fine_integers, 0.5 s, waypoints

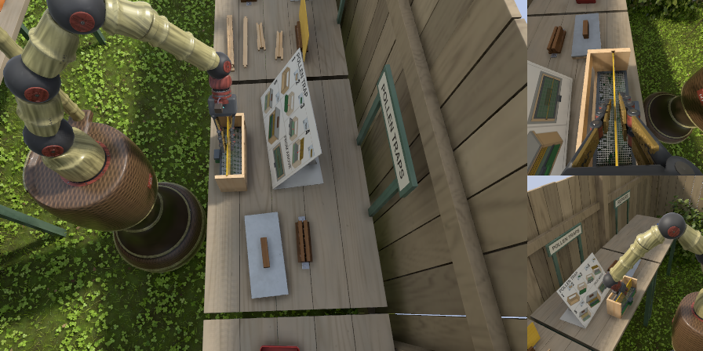R 537 68 972, 1 -59 -80, -100 -3 0, 16. Base. Camera 706 -480 1990, -4 39 -92, 100 0 -4
53705,6783,97202,18851,-18325,6179,1597,0,0,0

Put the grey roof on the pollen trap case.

53713,7202,98625,18848,-18321,6208,1600,7,-1,-1
